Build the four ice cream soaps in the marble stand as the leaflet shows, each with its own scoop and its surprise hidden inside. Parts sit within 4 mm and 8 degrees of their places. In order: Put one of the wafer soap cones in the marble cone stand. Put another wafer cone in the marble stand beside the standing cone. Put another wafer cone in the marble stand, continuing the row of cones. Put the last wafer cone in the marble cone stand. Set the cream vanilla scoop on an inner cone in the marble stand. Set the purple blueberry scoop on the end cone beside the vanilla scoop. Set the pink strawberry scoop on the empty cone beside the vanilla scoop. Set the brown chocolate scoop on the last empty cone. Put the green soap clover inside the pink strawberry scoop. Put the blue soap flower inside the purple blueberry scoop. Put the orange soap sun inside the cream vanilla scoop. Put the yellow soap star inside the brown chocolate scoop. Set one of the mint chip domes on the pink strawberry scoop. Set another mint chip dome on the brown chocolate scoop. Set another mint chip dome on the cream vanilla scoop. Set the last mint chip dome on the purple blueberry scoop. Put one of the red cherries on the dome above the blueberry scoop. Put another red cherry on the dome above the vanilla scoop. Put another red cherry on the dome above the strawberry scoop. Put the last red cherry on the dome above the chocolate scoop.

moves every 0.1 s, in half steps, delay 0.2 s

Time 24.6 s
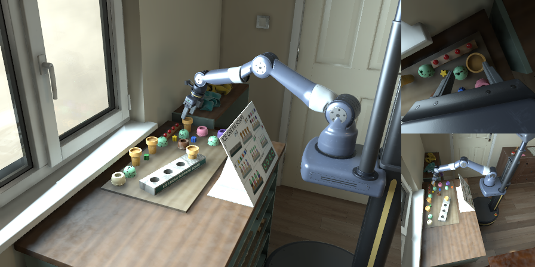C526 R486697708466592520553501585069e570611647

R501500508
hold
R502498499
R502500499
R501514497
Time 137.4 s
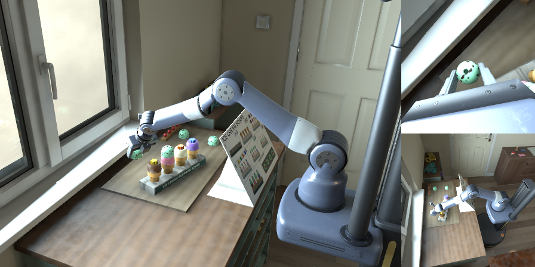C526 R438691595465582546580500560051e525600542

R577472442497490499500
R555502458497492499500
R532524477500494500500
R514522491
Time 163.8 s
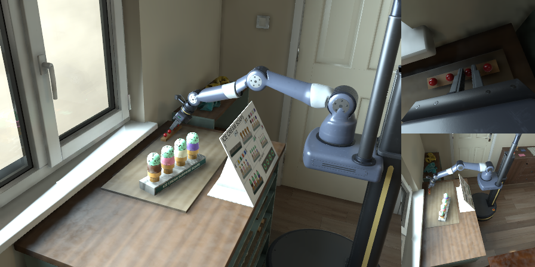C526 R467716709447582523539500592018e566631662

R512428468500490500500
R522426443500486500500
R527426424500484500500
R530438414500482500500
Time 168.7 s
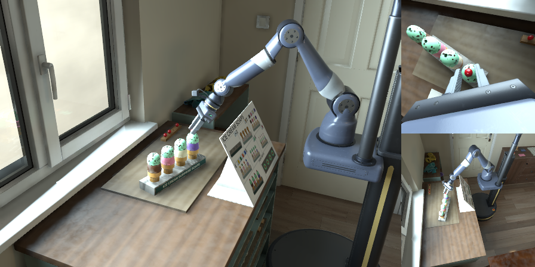C526 R491681627443582489480499598032e587574628

R495466527500506500500
R487488558500512500500
R481508586500518500500
R476520603498522501500
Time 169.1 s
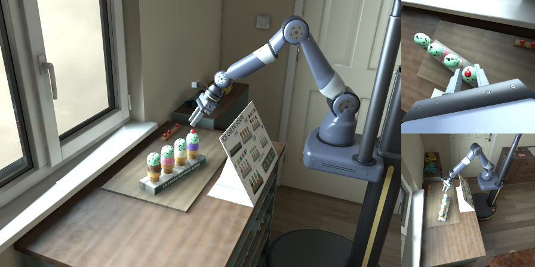C526 R491671630443582490482499598032e591570628

R475524605500522500500
R477528605500522500500
R478530606500524500500
R477532606501524502500
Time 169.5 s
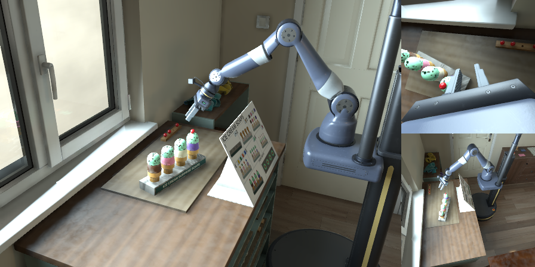C526 R486675650443582498496500600032e586576636

R477534605501522502500
R477536605501522502500
R477536605500522500500
R479538604500522500500
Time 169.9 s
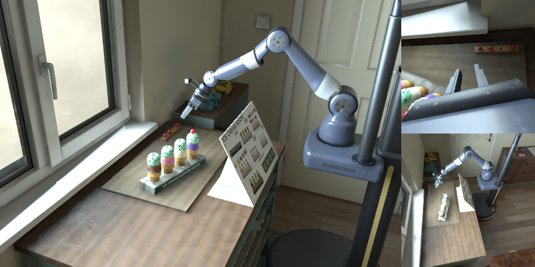C526 R481682671443582507512500599032e580585646

R479540604503524501500
R478542602503524501500
R477544598501522502500
R480548590500520500500
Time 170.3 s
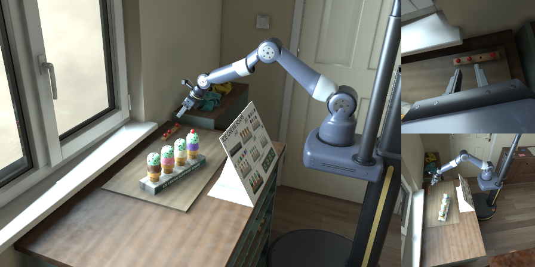C526 R476692697445582517530500595032e574599656

R482550579500518500500
R488540549501512502500
R495532521501506502500
R500514504
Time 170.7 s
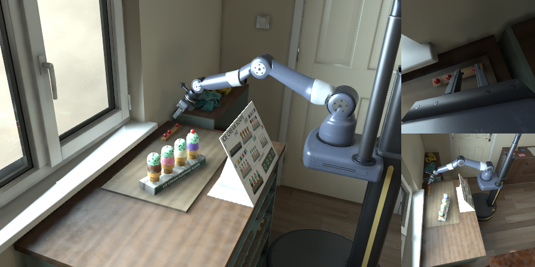C526 R471703717449582525545500589032e570620664

hold
hold
hold
hold
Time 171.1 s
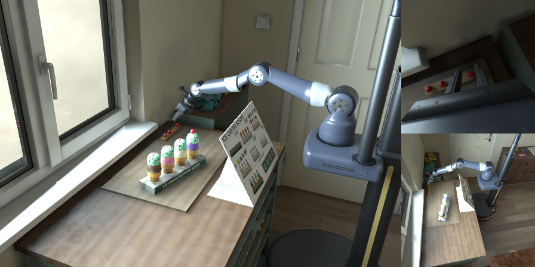C526 R470707719449582527547500588032e569626666

hold
hold
R503498497
hold
R502498499
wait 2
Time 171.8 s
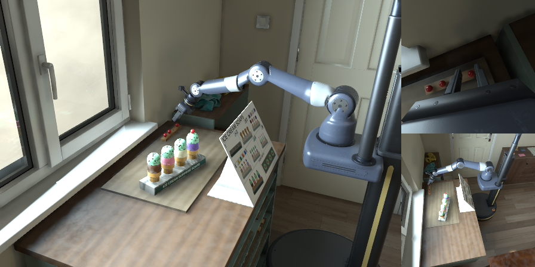C526 R470707719449582527547500588032e569626665

R504520500
R506540500
R504542500
R503528501
R503514501
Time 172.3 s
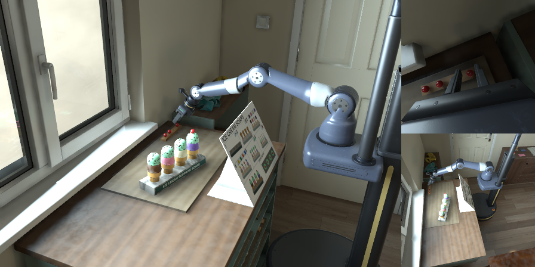C526 R471712719449582527547500588032e569629666

hold
R502498499
R502500499500500500482
R502498499
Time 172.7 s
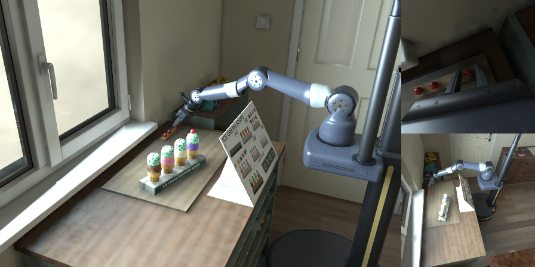C526 R471716719449582527547500588032e568632666

hold
hold
hold
hold
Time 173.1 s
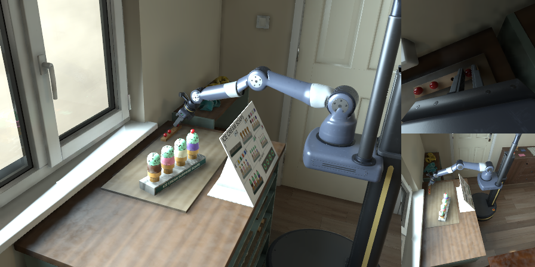C526 R471716719449582527547500588018e568632666

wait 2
R503474497500500500508
R503448490
R506430464500496500500
R509428437500494500500
R510434417500494500500
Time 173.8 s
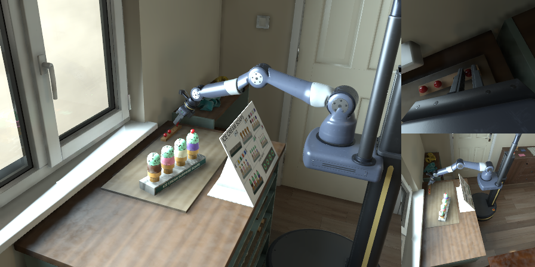C526 R471711719449582527547500588018e569627665

R509446409500494500500
R511454402500494500500
R511458402499494498500
R511462402499492498500
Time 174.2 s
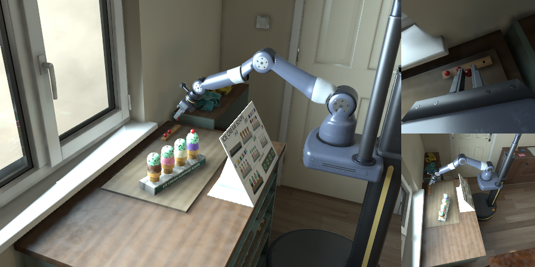C526 R472698705448582525543500590018e571607657

R511466402500492500500
R510468400500494500500
R511468398500494500500
R512470400500492500500
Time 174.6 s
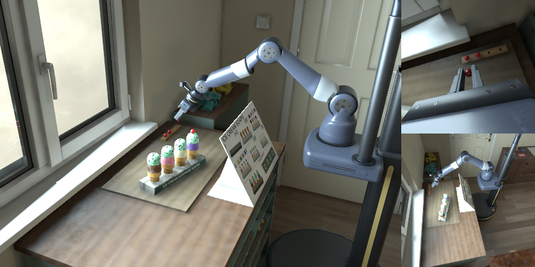C526 R474689680447582522538500592018e574594646

R512472400498492501500
R511472398498492501500
R511474398500492500500
R511476398499494498500
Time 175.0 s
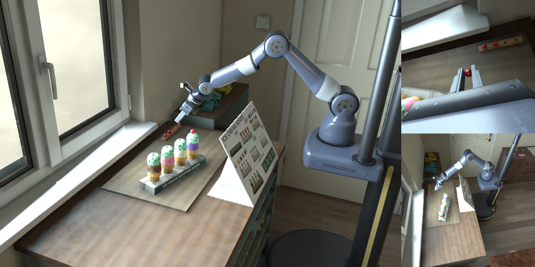C526 R476682658445582519533500594018e577586634

R511478398499494498500
R511478398500492500500
R512480400500492500500
R511484409498494501500
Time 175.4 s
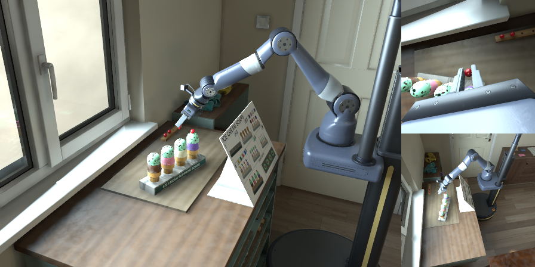C526 R477677635445582517528499596018e580581624

R508490424498494501500
R507502450
R505510479
R503510497
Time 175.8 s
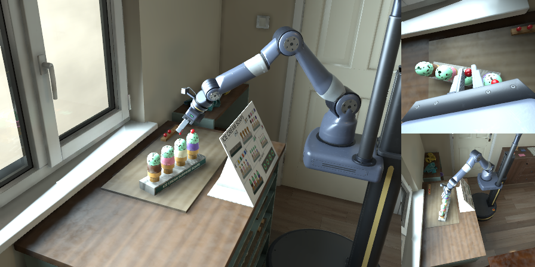C526 R479674615444582514523500597018e583579615

hold
hold
hold
hold
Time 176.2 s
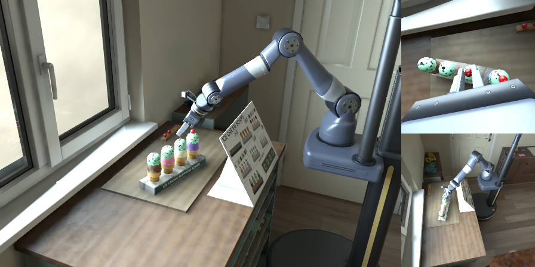C526 R479676612444582513523500597018e582579613

hold
R503498503
hold
R501496504
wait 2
R504504500
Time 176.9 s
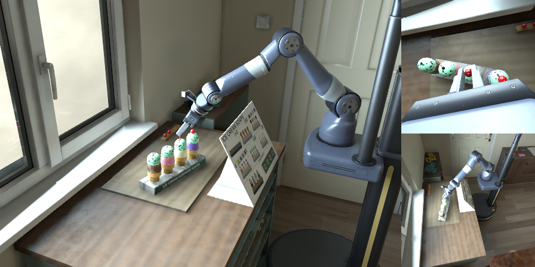C526 R479676612444582513523500597018e582579614

R504508500
R502510499
R502510499
R503512501
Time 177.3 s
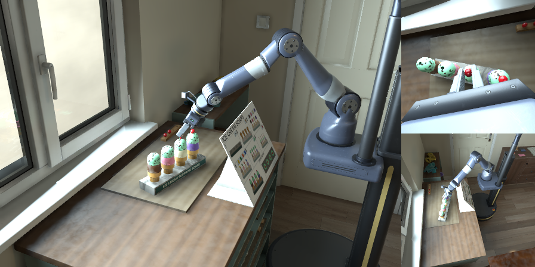C526 R479677612444582513523500597018e582580613

R505514502
R504510500
R503504501
hold
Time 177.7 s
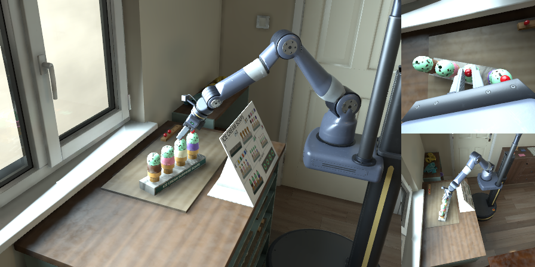C526 R479681612444582513523500597018e580581613

hold
R503498501500500500514
hold
hold
hold
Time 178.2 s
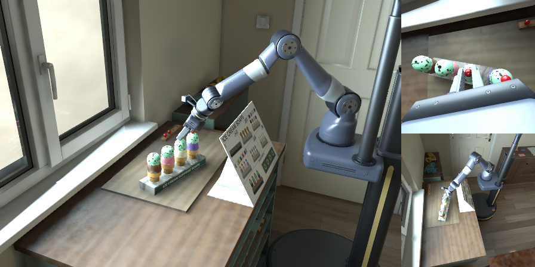C526 R479681612444582513523500597019e580581613

hold
hold
R503472501
R503450503
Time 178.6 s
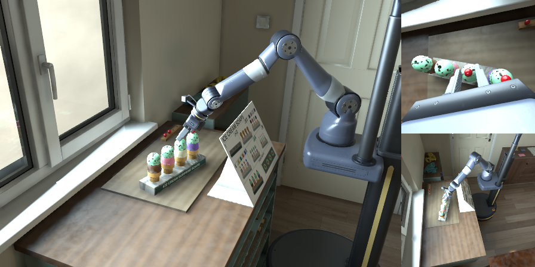C526 R479681612444582513523500597032e580581613

R502448510
R498464522
R492488552500502500500
R485506580
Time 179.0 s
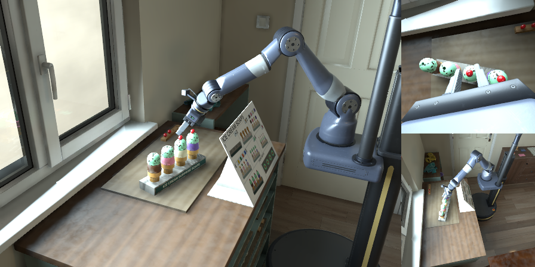C526 R479674612444582513523500597032e583578614

R480518597500502500500
R480524601500504500500
R482528601
R482530601501502502500
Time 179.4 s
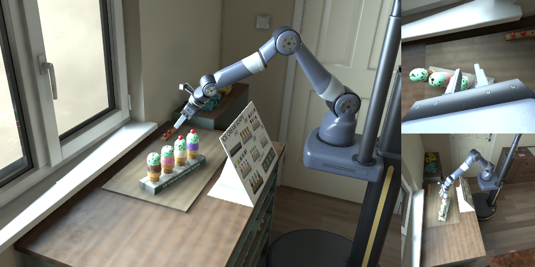C526 R476674628444582514524500597032e581580621

R480532601501504502500
R481534599
R481536599500502500500
R482538601500504500500
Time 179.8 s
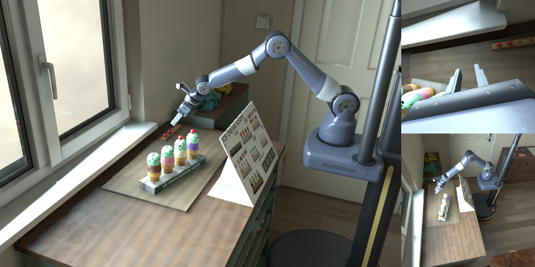C526 R471681650444582515526500596032e576587632

R483538598
R482538596
R480542597501502502500
R481546592501504502500
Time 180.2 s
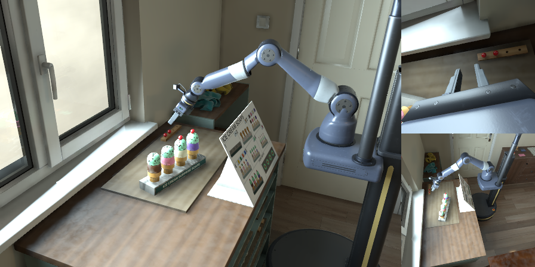C526 R467690672445582516528500596032e571598643

R484548585500504500500
R487548575
R491540546
R497530520503502501500
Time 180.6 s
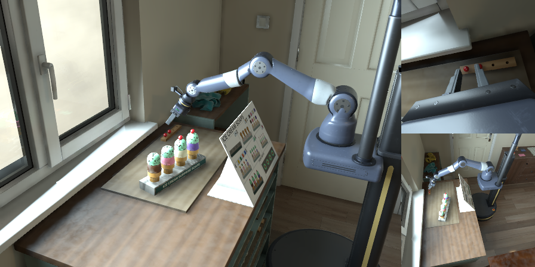C526 R463700692446582517530500595032e567615654

R500514504
hold
R502498499
hold
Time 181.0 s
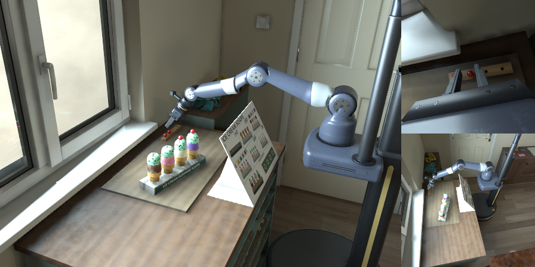C526 R462707698446582518531499595032e565625657

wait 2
R504520500
R506540500
R504542500
R502528499
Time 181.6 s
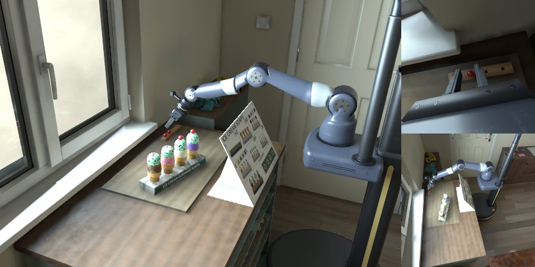C526 R462709698445582518531499595032e565626657

R502512499
hold
hold
R502498499498500501482
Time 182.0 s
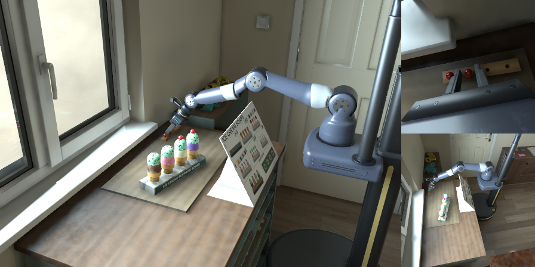C526 R462716698445582518531499595032e565630657

hold
R503498501500500500500
hold
hold
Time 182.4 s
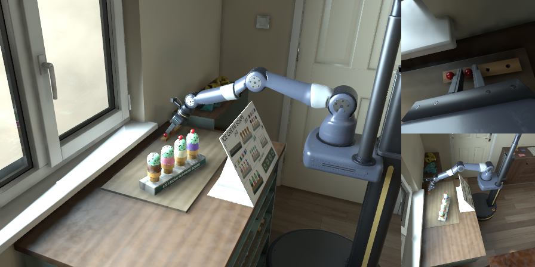C526 R462716698445582518531500595019e565630658

hold
R504474499500500500508
R504448492
R505430468500498500500
R506428442500496500500
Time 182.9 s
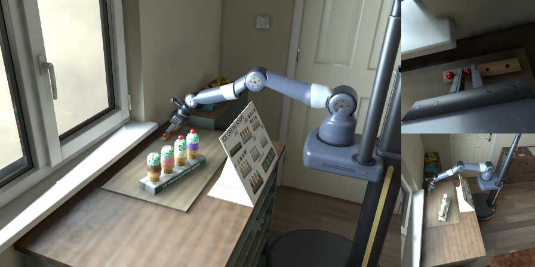C526 R462714698445582518531500595018e565629657

R505432421500494500500
R509442414
R507450410500496500500
R508454407500494500500
